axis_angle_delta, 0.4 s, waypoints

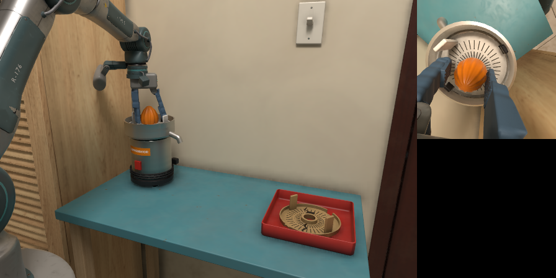R 649 19 215, 1 0 -100, -43 90 -1, 66. Camera -249 -461 439, 92 26 -28, 27 -96 0

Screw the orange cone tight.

position: -0.8 -0.3 -0.1; rotation: 0.00 0.00 1.00 16.7
